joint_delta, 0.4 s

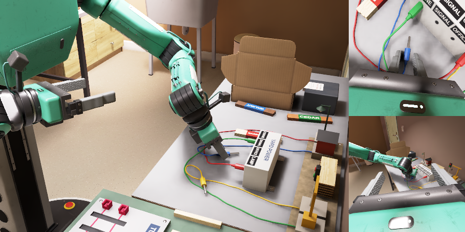R joints -3 52 3 136 -72 41 -47, 447 -188 317, 41 91 -7, 91 -41 10, 110. L joints 49 23 -70 95 22 -99 -84, 625 133 21, 41 32 -85, 60 -80 -2, 28. Torso joints 666. Camera 897 -744 645, -38 79 -49, 90 43 -1

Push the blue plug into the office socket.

L498500499497498503500472
